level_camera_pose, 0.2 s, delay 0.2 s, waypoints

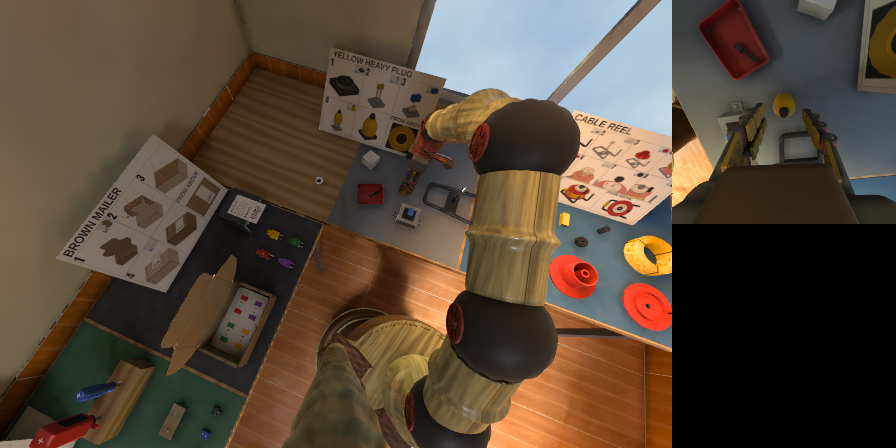R 268 854 494, 0 100 -1, 46 1 89, 60. Base. Camera 1720, 0 93 36, 100 0 0
R567713374500600499546501589060 B500500500

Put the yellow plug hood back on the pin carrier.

R567722374500600500547500588053 B501500500
